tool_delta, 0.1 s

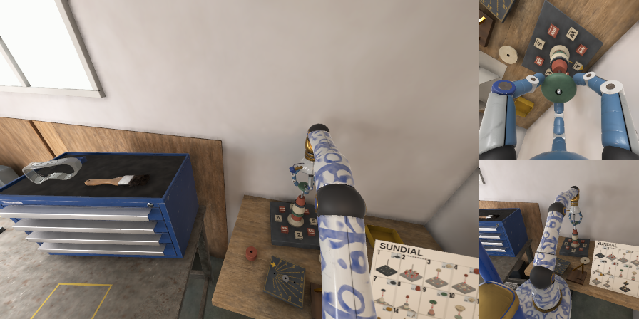R 289 501 573, 1 100 -1, 11 0 99, 52, tips 0 -34 146, 29 17 146, -30 17 146. Base. Camera 771, 0 53 85, 100 0 0

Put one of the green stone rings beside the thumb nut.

R500499474500500500485t500511497i486493495m514492495 B500500500
